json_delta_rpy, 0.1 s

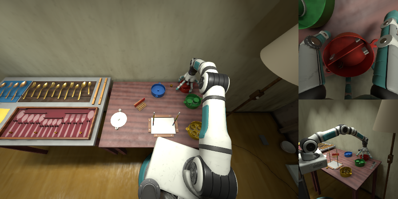R 765 95 43, 0 0 -100, 87 50 0, 143, tips 0 -79 147, 111 -36 131, 47 65 147, -47 64 147, -112 -37 129. Base. Camera 10 210 847, 51 17 -84, 32 -95 0

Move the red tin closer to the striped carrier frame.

{"arm": {"grip": 0.83, "middle": {"middle_x": -1.6, "middle_y": -2.1, "middle_z": 0.0}, "ring": {"ring_x": 1.6, "ring_y": -2.1, "ring_z": 0.0}}}
